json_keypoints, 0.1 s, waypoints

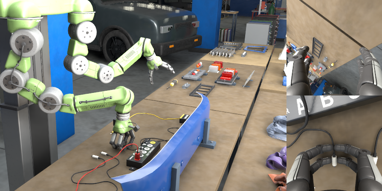R 420 -9 -3, 0 0 -100, -21 -98 0, 1, tips 19 -9 131, 18 8 131, -18 14 130, -18 -14 130. L 351 664 177, 28 50 -82, -80 -35 -49, 126, tips 18 74 147, 18 -74 147, -18 -74 147, -18 74 147. Base. Camera 1043 -1250 705, -37 88 -31, 92 40 2
{"right": {"points": [419.9, -8.8, 117.4, 422.7, 1.5, -2.6, 418.3, -19.0, -2.6], "thumb": [18.6, -9.3, 130.6], "index": [18.4, 7.7, 130.6], "middle": [-18.4, 13.5, 130.4], "ring": [-18.4, -13.7, 130.5]}, "left": {"points": [316.8, 604.3, 275.7, 292.6, 638.2, 141.6, 409.2, 689.5, 213.1], "thumb": [18.4, 74.0, 146.6], "index": [18.4, -74.1, 146.5], "middle": [-18.4, -74.1, 146.5], "ring": [-18.4, 74.1, 146.5]}, "base": [0.0, 0.0, 0.000]}

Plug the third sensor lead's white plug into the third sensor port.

{"right": {"points": [419.8, -9.2, 117.5, 422.7, 0.7, -2.5, 418.5, -19.0, -2.5], "thumb": [18.7, -3.9, 129.3], "index": [18.4, -0.1, 128.8], "middle": [-18.4, 9.8, 128.7], "ring": [-18.4, -10.0, 128.8]}, "left": {"points": [316.2, 603.9, 276.3, 292.1, 637.9, 142.1, 408.7, 689.1, 213.7]}, "base": [-0.1, 0.5, 0.000]}
